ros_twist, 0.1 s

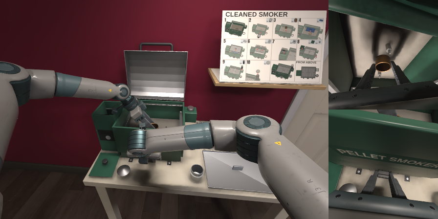R 590 220 28, 46 8 -88, 18 -98 0, 39. L 729 245 112, 27 -46 -85, 86 51 0, 55. Base. Head 15 32. Camera 143 26 612, 82 22 -53, 26 -97 0

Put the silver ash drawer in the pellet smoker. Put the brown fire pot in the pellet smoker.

right_twist: {linear: {x: 0.000, y: 0.000, z: 0.000}, angular: {x: 0.00, y: 0.00, z: 0.00}}
right_gripper: {position: 0.053}
left_twist: {linear: {x: -0.004, y: 0.001, z: -0.007}, angular: {x: 0.00, y: 0.00, z: 0.00}}
left_gripper: {position: 0.070}
cmd_vel: {linear: {x: 0.000, y: 0.000}, angular: {z: 0.00}}
head: {pan: 0.00, tilt: 0.00}
